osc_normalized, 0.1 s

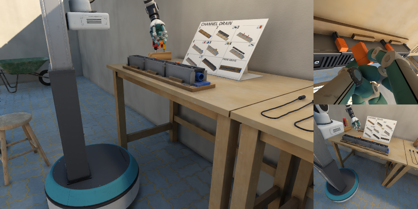R 497 -39 1032, -3 -60 -80, -31 -75 58, 18, tips 0 29 97, 15 -4 150, 5 -10 114, -6 -9 116, -16 -4 151. Base. Camera -107 -1252 1100, 40 85 -34, 90 -43 -1

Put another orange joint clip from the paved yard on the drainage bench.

[0.046, 0.148, -0.031, -0.064, 0.064, 0.039, 0.77, 0.000, 0.000, 0.000, 0.000, 0.000, 0.000, 0.000, 0.000, 0.000, 0.000, 0.000, 0.000, 0.000, 0.000, 0.000, 0.000, 0.000, 0.000]
